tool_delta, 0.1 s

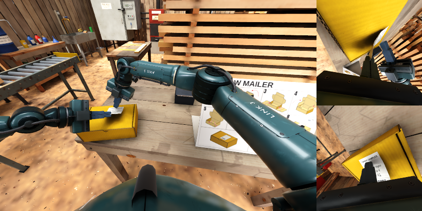R -206 341 393, -42 90 -5, 87 39 -29, 0. L -214 322 310, 65 50 57, -8 -71 70, 0. Base. Camera 450, 0 66 75, 100 0 0

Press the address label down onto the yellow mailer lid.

R501500527500500500501 L505480505497500503499 B500500500
